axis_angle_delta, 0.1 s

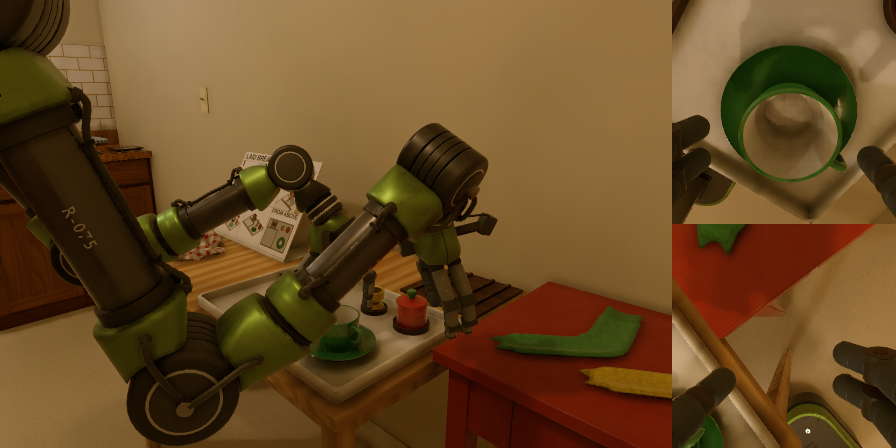R 524 -384 911, 21 -10 -97, -59 -80 -4, 63, tips 0 -40 145, 12 40 147, -12 39 146. L 525 -170 864, 0 1 -100, 42 -91 0, 95, tips 0 57 145, 12 -55 147, -12 -55 147. Base. Camera -1 -675 1201, 70 66 -27, 68 -73 -2

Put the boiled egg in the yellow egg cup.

right position: 2.4 1.5 -0.1; rotation: -0.13 -0.43 0.89 11.7; gripper: 6.2; thumb: 0.0 0.0 0.0; index: 0.0 0.0 0.0; middle: 0.0 -0.1 0.0
left position: -0.8 3.5 2.6; rotation: -0.08 0.19 0.98 2.6; gripper: 9.6; thumb: 0.0 0.1 0.0; index: 0.0 -0.1 0.0; middle: 0.0 -0.1 0.0
base: 0.0 0.0 0.0
